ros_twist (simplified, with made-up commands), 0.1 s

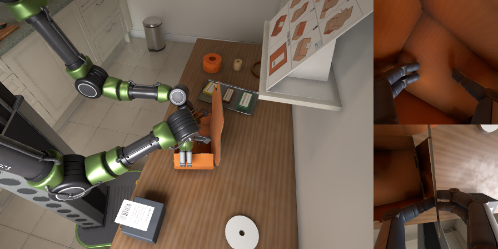R 495 -97 110, -3 -26 -96, -12 -96 26, 0, tips 0 -7 126, 12 8 129, -12 8 128. L 544 74 12, 10 6 -99, 41 -91 -1, 60, tips 0 39 137, 12 -37 139, -12 -38 138. Base. Camera 489 -457 812, 2 60 -80, 99 -9 -4

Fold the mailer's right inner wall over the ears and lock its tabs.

right_twist: {linear: {x: -0.001, y: 0.015, z: 0.002}, angular: {x: -0.06, y: 0.01, z: 0.00}}
right_gripper: {position: 0.000}
right_thumb: {thumb_x: 0.000, thumb_y: 0.000, thumb_z: 0.000}
right_index: {index_x: 0.000, index_y: 0.000, index_z: 0.000}
right_middle: {middle_x: 0.000, middle_y: 0.000, middle_z: 0.000}
left_twist: {linear: {x: 0.000, y: 0.000, z: 0.000}, angular: {x: 0.00, y: 0.00, z: 0.00}}
left_gripper: {position: 0.062}
left_thumb: {thumb_x: 0.000, thumb_y: -0.005, thumb_z: -0.011}
left_index: {index_x: 0.000, index_y: 0.000, index_z: 0.000}
left_middle: {middle_x: 0.000, middle_y: 0.000, middle_z: 0.000}
cmd_vel: {linear: {x: 0.000, y: 0.000}, angular: {z: 0.00}}
